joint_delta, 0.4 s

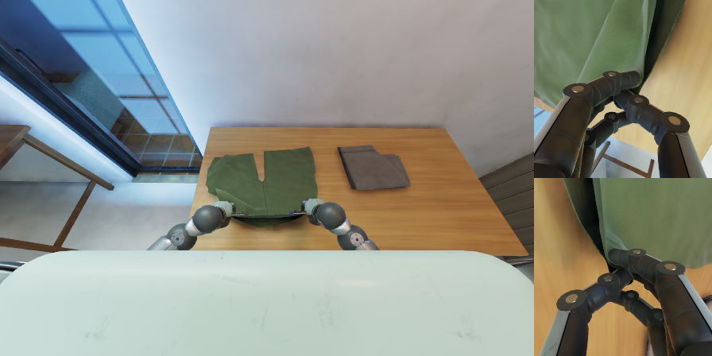R joints -23 25 -22 130 -7 -76 33, 368 -169 102, 40 4 -91, 91 10 40, 0, tips 0 0 142, 23 -5 142, 0 13 149, -23 -12 140. L joints -17 34 -32 130 -8 -78 50, 358 156 104, 40 -3 -92, -91 5 -40, 0, tips 0 1 143, 23 7 141, 0 -11 150, -23 9 140. Torso joints 884. Base. Head 0 60. Camera 118 1 798, 50 0 -87, 0 -100 0

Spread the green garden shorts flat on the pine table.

R479497492471499498500500t500519488i500497497m500477490r500500500 L467484504471495509491501t500480487i500503498m500525488r500500499 B500500500 E500499
